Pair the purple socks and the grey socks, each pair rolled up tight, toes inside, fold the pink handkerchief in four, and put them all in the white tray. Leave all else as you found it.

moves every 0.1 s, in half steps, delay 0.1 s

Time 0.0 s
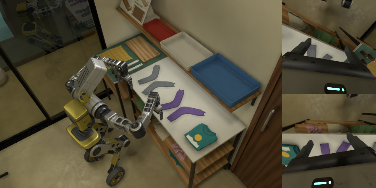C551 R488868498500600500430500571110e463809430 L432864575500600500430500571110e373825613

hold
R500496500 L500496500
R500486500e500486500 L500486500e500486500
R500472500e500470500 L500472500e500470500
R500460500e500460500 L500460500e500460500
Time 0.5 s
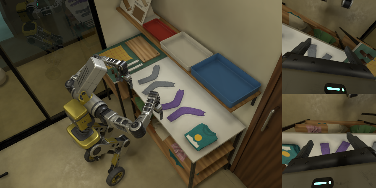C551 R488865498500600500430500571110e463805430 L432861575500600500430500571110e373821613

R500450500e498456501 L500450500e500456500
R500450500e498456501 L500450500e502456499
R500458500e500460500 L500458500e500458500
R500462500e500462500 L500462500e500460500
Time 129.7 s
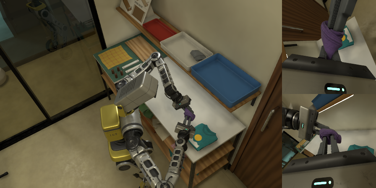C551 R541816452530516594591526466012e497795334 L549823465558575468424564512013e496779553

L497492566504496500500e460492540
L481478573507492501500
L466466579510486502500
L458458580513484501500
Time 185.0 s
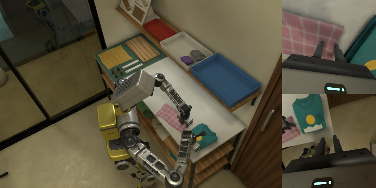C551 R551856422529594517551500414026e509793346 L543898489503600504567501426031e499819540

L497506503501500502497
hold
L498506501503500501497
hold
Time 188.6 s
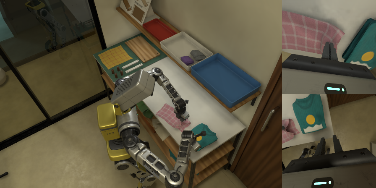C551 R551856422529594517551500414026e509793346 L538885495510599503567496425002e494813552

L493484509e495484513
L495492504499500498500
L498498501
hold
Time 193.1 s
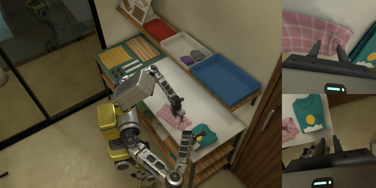C551 R551856422529594517551500414026e509793346 L533889500511599496566490426052e487814559

L504514498491500493500
L505522496489498489500
L509524490486500488500
L512520486490500491500
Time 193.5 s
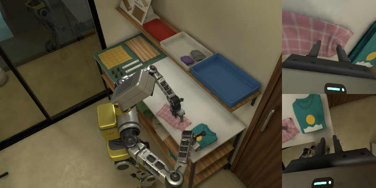C551 R551856422529594517551500414026e509793346 L534893499516598489566481427052e484817561

L515512483493500494500e508504492
L518504480
L518500482
L518500480
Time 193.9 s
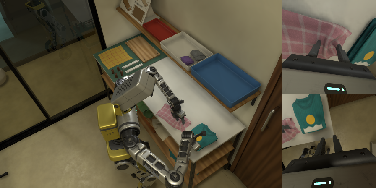C551 R551856422529594517551500414026e509794346 L537895495520597485565475428052e486818558

L516500480
L516500480
L516500482
L512500488
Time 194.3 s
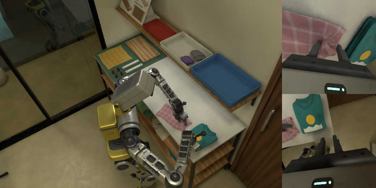C551 R551856422529594517551500414026e509794346 L541895491520597485565476428052e490819554

L508500492
hold
L502500499
hold
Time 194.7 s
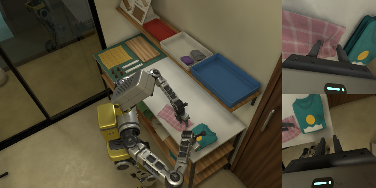C551 R551856422529594517551500414026e509794346 L542895490520597485565476428052e491819553

hold
L502502499506500504500
L502504499513500510500
R500500500 L504506498518500516500
L506508500521500519500
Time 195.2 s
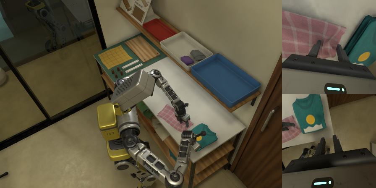C551 R551856422529594517551500414026e509794346 L543896489515599491566484427052e495819548

L504508498520500518500
L502510499514500512500
L500508500507500506500
L500506500
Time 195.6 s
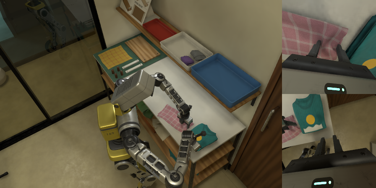C551 R551856422529594517551500414026e509794346 L544898489504600504567500426052e499819540

L500504500
hold
hold
L500504500502500499497
hold
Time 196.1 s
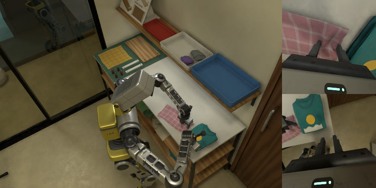C551 R551856422529594517551500414026e509794346 L544898489503600504567501426051e499819540

L498504501501500502497
hold
L499504503500500500497
hold
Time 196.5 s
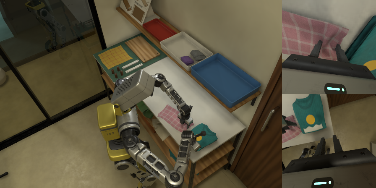C551 R551856422529594517551500414026e509794346 L544898489503600504567501426043e499819540

L499504503500500500497
hold
L498504501500500500497
hold
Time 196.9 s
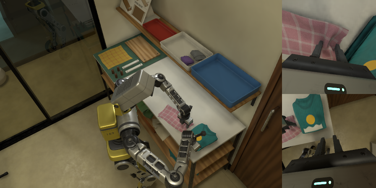C551 R551856422529594517551500414026e509794346 L544898489503600504567501426038e499819540

L498504501501500502497
hold
L500504500500500500497
hold
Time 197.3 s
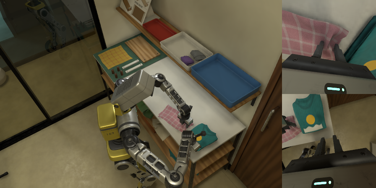C551 R551856422529594517551500414026e509794346 L544898489503600504567501426032e499819540

L499504503500500500497
hold
L500504500500498500497
hold
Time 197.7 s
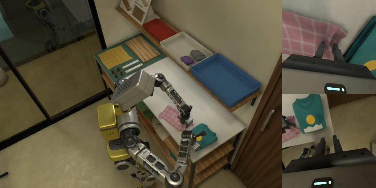C551 R551856422529594517551500414026e509794346 L544898489503600504567501426026e499819540

L498504501500500500497
hold
L501504502500500500497
hold
